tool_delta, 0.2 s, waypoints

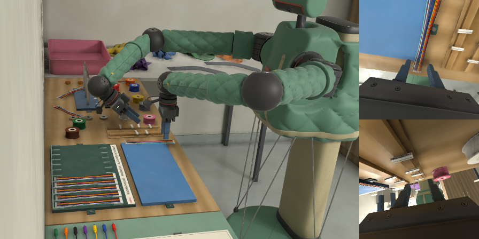R -120 712 1757, 75 64 14, -17 -1 99, 45. L 4 714 1625, 0 100 0, -20 0 98, 43. Base. Camera 1545, 3 37 93, 100 -9 0

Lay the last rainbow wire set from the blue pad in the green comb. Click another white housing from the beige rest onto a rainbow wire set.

R512500515500500500500 L500499518500500500500 B500500500
